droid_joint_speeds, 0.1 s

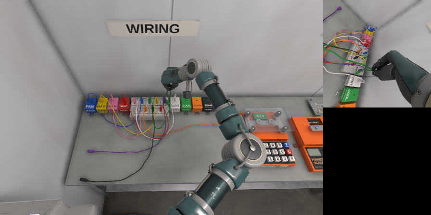R joints 89 51 -81 72 110 -64 -62, 664 -234 234, 27 -7 -96, 27 96 0, 0, tips 17 41 125, 25 50 126, 6 45 124, -10 43 56, -22 42 51. Torso joints 687. Base. Camera 114 -176 910, 54 -2 -84, -2 -100 1

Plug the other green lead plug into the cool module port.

[0.41, 0.11, -0.24, 0.13, 0.18, -0.12, 0.12, 1.00, 0.000, 0.000, 0.000, 0.000, 0.000, 0.000, 0.000, 0.000, 0.000, 0.000, 0.000, 0.000, 0.000, 0.000, 0.000, -0.056, 0.000, 0.000, 0.00]
